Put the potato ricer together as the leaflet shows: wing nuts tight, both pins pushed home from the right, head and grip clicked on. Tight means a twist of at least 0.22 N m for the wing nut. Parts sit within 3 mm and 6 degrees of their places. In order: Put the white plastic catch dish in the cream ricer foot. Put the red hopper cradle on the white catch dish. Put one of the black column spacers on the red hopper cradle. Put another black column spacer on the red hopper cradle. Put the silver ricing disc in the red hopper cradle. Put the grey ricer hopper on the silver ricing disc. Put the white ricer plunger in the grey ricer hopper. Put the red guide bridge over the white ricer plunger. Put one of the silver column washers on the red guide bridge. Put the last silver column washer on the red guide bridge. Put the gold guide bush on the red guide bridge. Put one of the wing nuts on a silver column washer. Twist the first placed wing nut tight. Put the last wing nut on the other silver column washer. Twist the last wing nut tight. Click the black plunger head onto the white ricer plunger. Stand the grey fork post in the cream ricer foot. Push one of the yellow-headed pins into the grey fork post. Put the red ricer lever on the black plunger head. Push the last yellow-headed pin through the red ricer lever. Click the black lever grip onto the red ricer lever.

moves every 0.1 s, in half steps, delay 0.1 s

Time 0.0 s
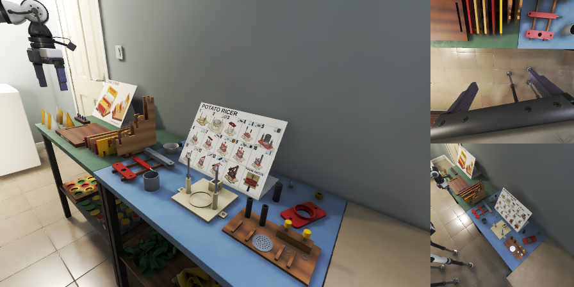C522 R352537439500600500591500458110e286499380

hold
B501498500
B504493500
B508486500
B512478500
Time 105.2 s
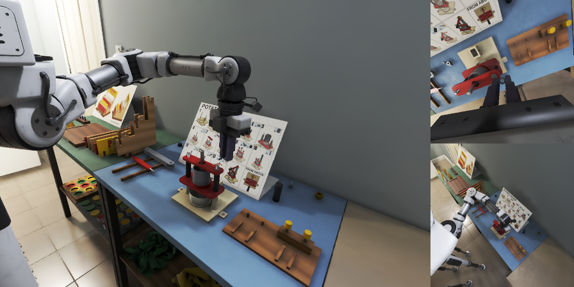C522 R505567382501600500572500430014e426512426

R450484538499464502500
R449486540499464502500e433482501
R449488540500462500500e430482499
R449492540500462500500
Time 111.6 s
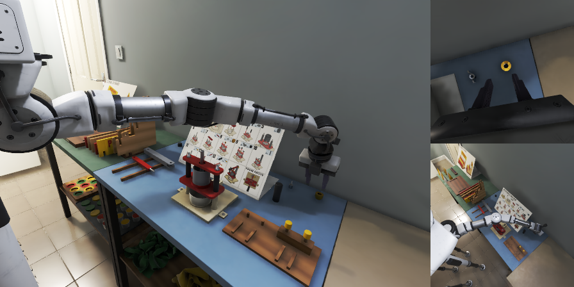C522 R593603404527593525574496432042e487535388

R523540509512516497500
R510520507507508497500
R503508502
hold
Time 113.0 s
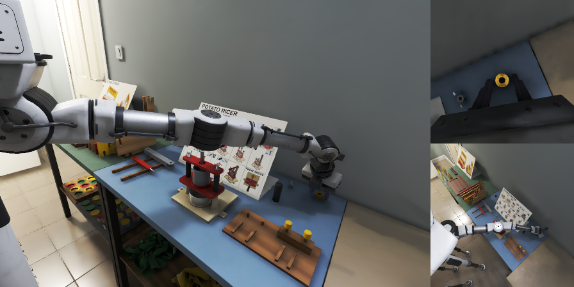C522 R599615407531591529566501425042e494546372

hold
R499500502500500500460
R500500500500500500460
R500500500500500500460
hold
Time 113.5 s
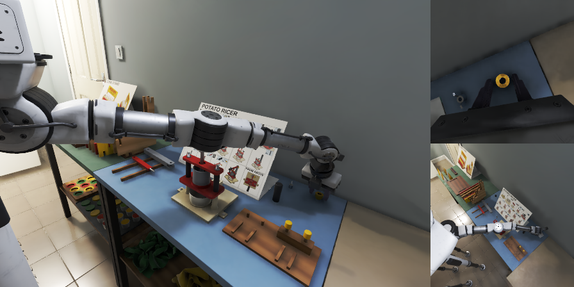C522 R599615407531590529566501425042e494546373

R500500500500500500462
hold
hold
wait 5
R500488500
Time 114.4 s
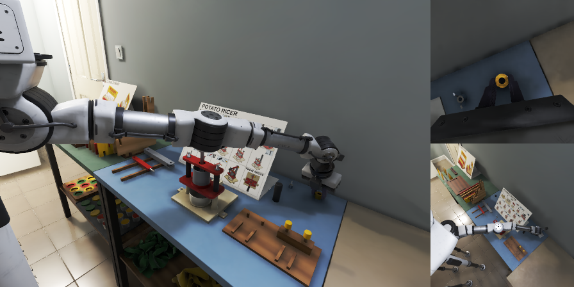C522 R599615407531590529566501425025e494546373

R498474499
R482456497499492502500
R464444496496484502500e464444578
R439440496496482502500e451434595
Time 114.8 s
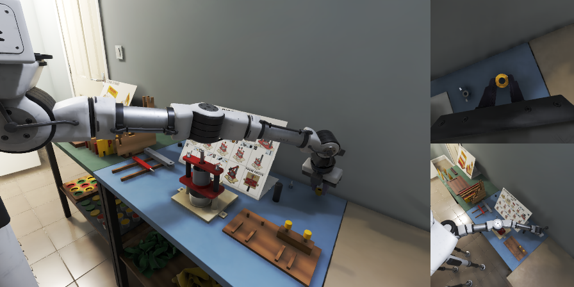C522 R597609407530591530569501428025e492543378

R419446493498482503500
R407450489499480502500
R403452487499478502500
R401452487496478502500e434442561
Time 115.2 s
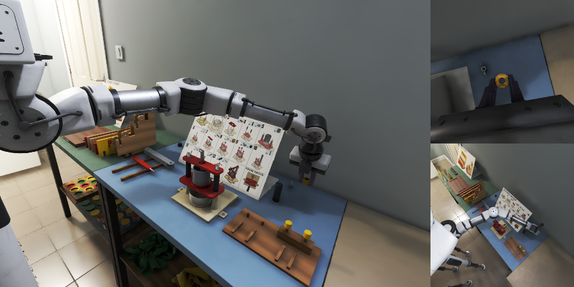C522 R578596405525591533580500440025e476527402

R401452487496478502500e437442550
R401452487498478503500e438446542
R402454486499478502500e440450536
R401456487499478502500e438452532
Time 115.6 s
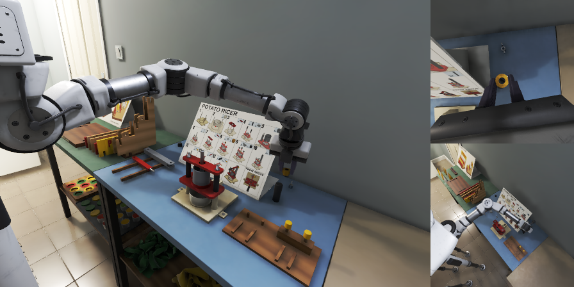C522 R560588402520592534587500451025e466518409

R398456488499478502500e439454527
R399454486500478503500e439456523
R399454486500478503500e440466521
R401456487499476502500e437486526
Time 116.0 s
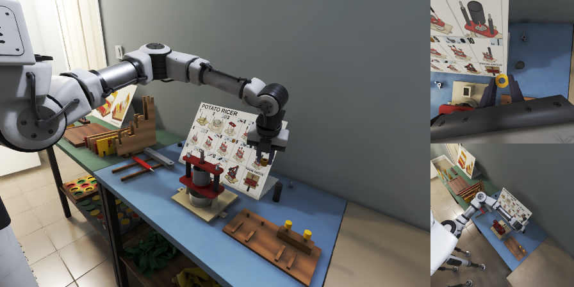C522 R539578399514592537594500465025e452508415

R401456487500476500500e435490525
R401458487502478501500e437476516
R399458486502478501500e434466509
R399458486502478501500e434466506
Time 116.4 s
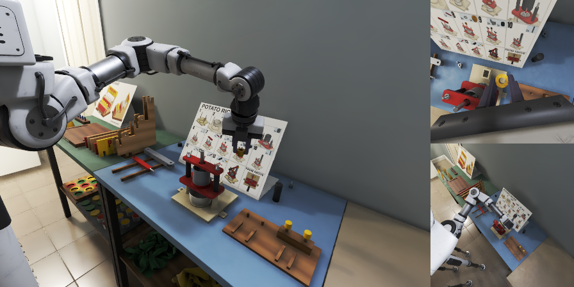C522 R515568396507591540598500482025e435502420

R399460486502480501500e433478508
R402468489502480501500e438504514
R409478489502480501500e443510513
R434494492502482501500
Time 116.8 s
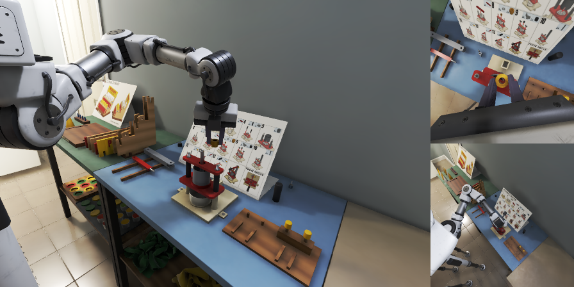C522 R495562394502591542600500496025e422501423

R465510494502486501500
R490514497500492500500
R498508499
hold
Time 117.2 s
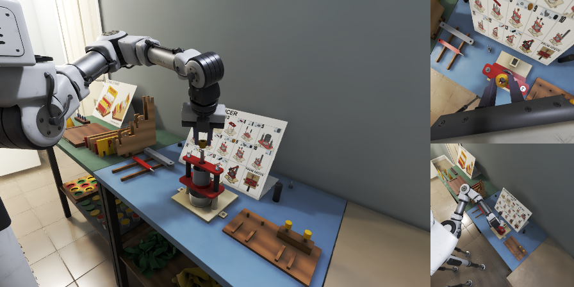C522 R490564393499591542600500503025e420501423

hold
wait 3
R500506500
R500514500
R500516500
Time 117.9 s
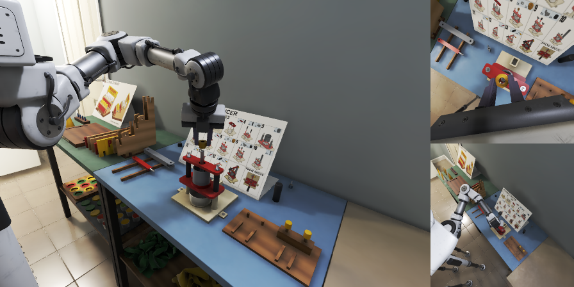C522 R490564393499591542600500503025e420501423

R500514500
R500514500
R501520498
R501530498
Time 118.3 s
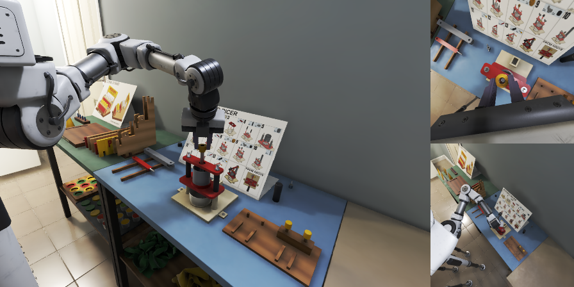C522 R490568393499591542600500503025e421504424

R501538498
R501536498
R501528498
R500518500
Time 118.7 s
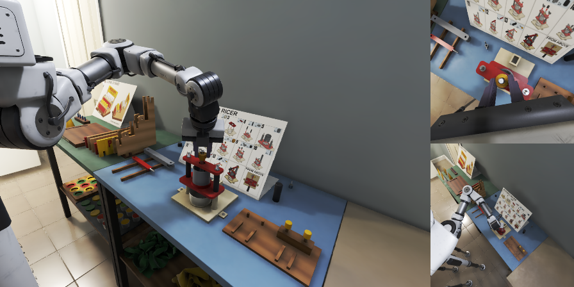C522 R491574393499591542600500503025e422507425

R500512500
R500510500
R501510498e503498500
hold
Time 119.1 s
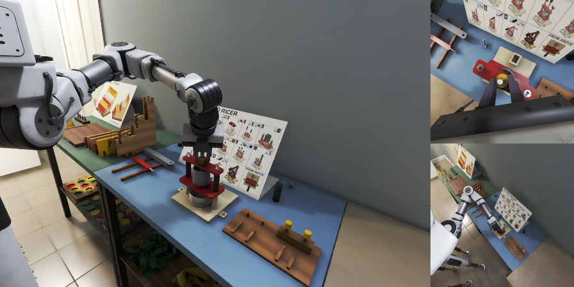C522 R491578393499591542600500503025e423508425

R500502500
hold
hold
R500500500500500500511
hold
